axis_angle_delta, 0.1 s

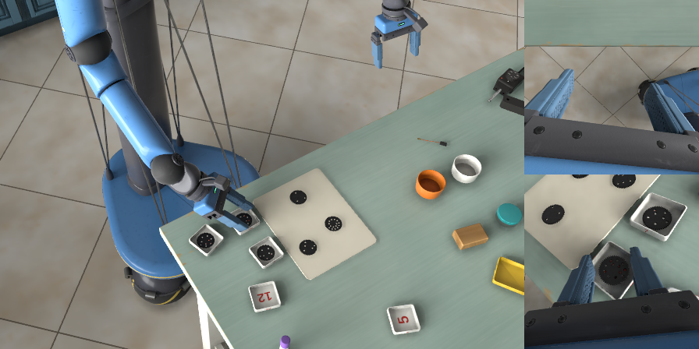R 457 -162 24, 66 39 -64, 51 -86 0, 48. L 467 402 150, 25 -3 -97, -44 -89 -9, 94. Base. Camera 989 -751 1342, -36 44 -82, 74 67 3

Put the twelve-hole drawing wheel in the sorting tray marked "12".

right position: 0.0 0.1 -0.7; gripper: 5.1
left position: 0.0 0.0 0.0
base: 0.0 0.0 0.0
